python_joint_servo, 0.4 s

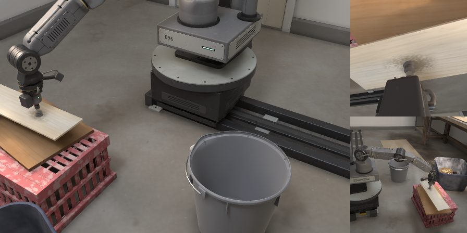R joints 26 80 13 43 -15 58 -15, 665 -228 273, 0 0 -100, 0 -100 0, 0. Torso joints 12. Base. Camera 1235 641 975, -68 -43 -60, -53 85 0
arm.servo_j([0.447, 1.392, 0.225, 0.751, -0.259, 1.017, -0.265])
arm.gripper.move(0.000)
torso.move(0.012)
base.move(0.000, 0.000, 0.000)

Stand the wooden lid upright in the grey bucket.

arm.servo_j([0.422, 1.319, 0.223, 0.889, -0.254, 0.962, -0.212])
